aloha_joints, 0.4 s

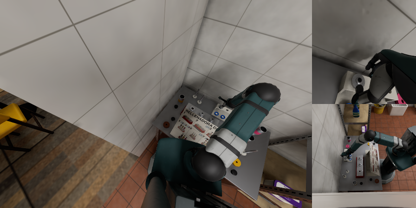R joints 30 64 89 -10 14, 621 -297 90, 9 12 -99, 75 -66 -2, 30, tips 16 16 107, 16 78 108, 6 43 74. Torso joints 755. Base. Camera 6 189 931, 49 12 -86, 24 -97 0
[0.524, 1.117, 1.548, -0.167, 0.250, 0.31, 0.016, 0.016, 0.107, 0.016, 0.078, 0.108, 0.006, 0.043, 0.074, 0.755, 0.000, 0.000, 0.000]

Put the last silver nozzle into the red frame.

[0.526, 1.146, 1.532, -0.182, 0.248, 0.31, 0.016, 0.015, 0.107, 0.016, 0.077, 0.108, 0.006, 0.043, 0.073, 0.755, 0.000, 0.000, 0.000]
